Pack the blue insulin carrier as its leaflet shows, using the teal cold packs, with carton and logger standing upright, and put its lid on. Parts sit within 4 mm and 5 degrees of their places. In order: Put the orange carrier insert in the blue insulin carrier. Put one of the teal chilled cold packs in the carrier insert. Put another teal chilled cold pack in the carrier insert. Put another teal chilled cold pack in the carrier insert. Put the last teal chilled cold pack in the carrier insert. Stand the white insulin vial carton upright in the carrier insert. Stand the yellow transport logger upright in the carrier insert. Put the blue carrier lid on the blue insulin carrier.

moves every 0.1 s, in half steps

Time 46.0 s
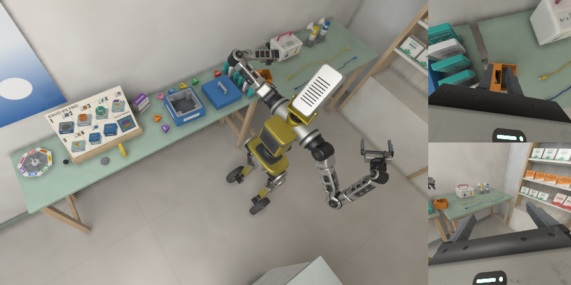C561 R736777411527507596590464477110e701842350 L620829600499581559600500502028e557770540

L506512511500536500500
L506512511500534500500
L506512511500534500500
L508510511500536498500
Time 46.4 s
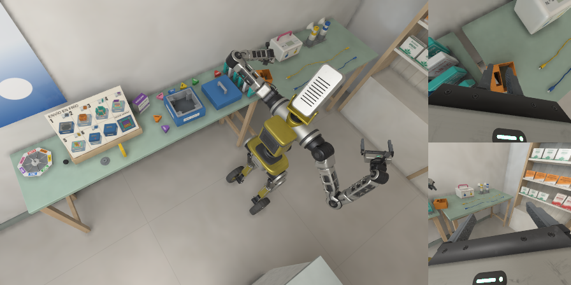C561 R736777411527507596590464477110e701842350 L621831602512581557598501479028e554769536

L508510509500536498500
L506512509500536500500
L506512509500536500500
L506512509500536500500
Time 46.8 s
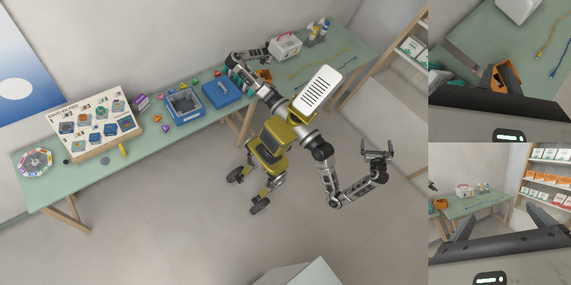C561 R736777411527507596590464477110e701842350 L623834605529581551587500450028e553770534

L505512507500536500500
L505512507500536500500
L506510509502536500500
L506510509502536500500
